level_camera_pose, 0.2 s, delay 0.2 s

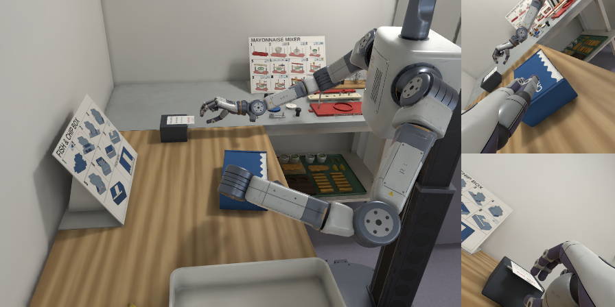R -97 710 1483, -80 59 -7, -59 -81 -5, 28, tips 15 25 124, 24 68 125, 6 68 125, -10 40 66, -22 39 59. L 40 703 885, 1 99 17, -5 17 -98, 30, tips 55 -104 74, 26 -143 97, 4 -154 102, -18 -145 97, -40 -123 85. Base. Camera 797, 1 51 86, 100 -1 0
R476678621420559493441419495028t500500500i500500500m500500500r500500500l500500500 L510676471501599517495517402030t500500500i500500500m500500500r500500500l500500500 B500500500

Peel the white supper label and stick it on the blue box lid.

R475677621418557493443418495028t499500500r500500501l500500501 Lt501500501r500501501
